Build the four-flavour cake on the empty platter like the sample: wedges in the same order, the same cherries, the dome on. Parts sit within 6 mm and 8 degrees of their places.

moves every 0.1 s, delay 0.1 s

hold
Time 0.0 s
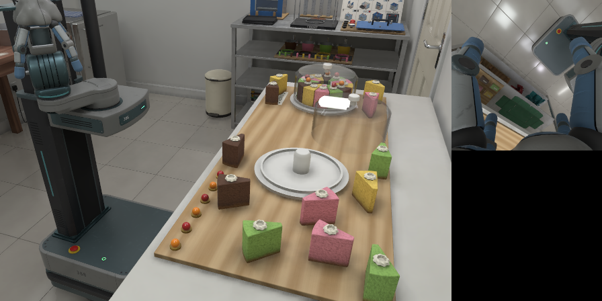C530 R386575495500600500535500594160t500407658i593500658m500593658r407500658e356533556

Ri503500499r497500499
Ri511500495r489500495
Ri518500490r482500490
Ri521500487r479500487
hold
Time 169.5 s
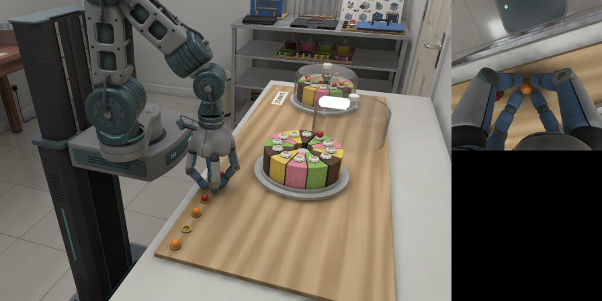C530 R493639452500600500599500517019t500481658i519500657m500520658r481500657e443522455

Rt500506500i495500500m500495500r505500500
Rt500501500i495500500m500494500r501500500
Rt500502498i497500498m500496498r504500498
Rt500502498
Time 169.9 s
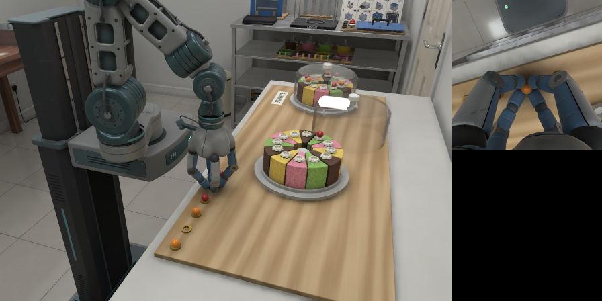C530 R493639452500600500599500517015t500483658i516500658m500517659r482500658e443522455

hold
Rm500497498
hold
hold
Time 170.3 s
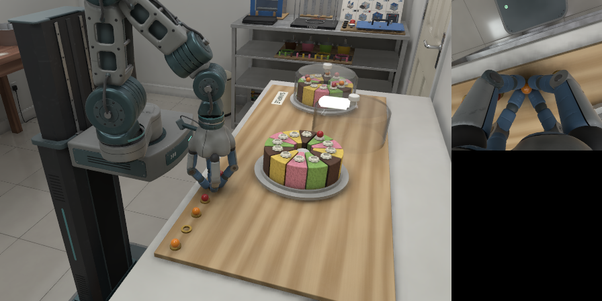C530 R493639452500600500599500517015t500483657i516500657m500517658r483500658e443522455

R501489500
R503477501
R508465504
R515458508
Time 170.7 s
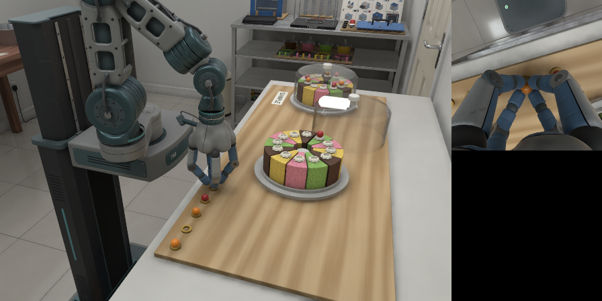C530 R494633452501600500599499517015t500483657i516500657m500517658r483500658e437522455

R528457515
R539460521
R549468526
R555476529
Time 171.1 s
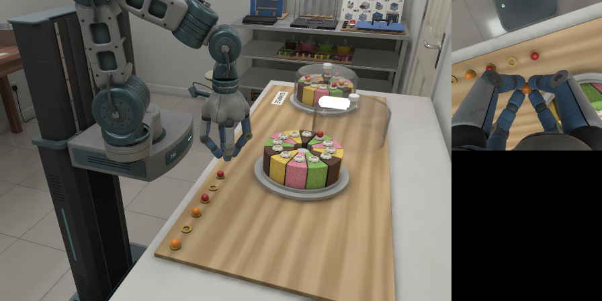C530 R506616459501600500599499517015t500483657i516500657m500517658r483500658e442522455

R558485531
R559492531e558505510
R559496532e558510512
R557498531
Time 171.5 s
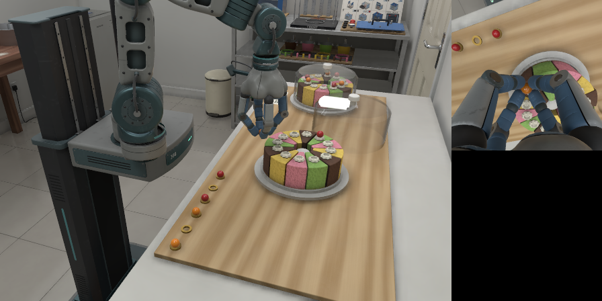C530 R533609473499600500599501517015t500483657i516500657m500517658r483500658e466524460

R555498529
R550499526
R537501520
R526504514
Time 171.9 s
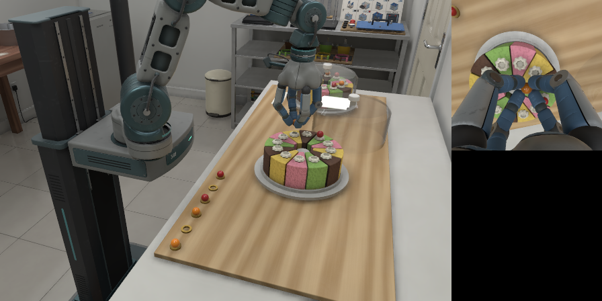C530 R551609483499600500599501517015t500483657i516500657m500517658r483500658e485528467

R514504508
hold
hold
hold
